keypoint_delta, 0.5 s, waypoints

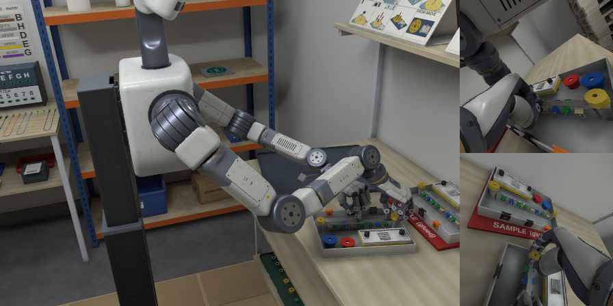R 454 765 1076, 1 100 0, 97 -1 -24, 15, tips 16 31 124, 24 60 125, 6 63 125, -10 43 56, -22 42 51. L 348 769 1076, 29 85 -43, -49 52 70, 0, tips 21 -44 81, 18 -46 124, 6 -43 75, -10 -40 66, -22 -38 60. Base. Camera 814, -3 44 90, 100 6 0

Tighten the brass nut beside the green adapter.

R502502498480499504514500496t499491500i500511500m500509500r500499504l500498503 L499513500499502504499503504t500501501i501510495m500500500r500500500l500500501 B500500500
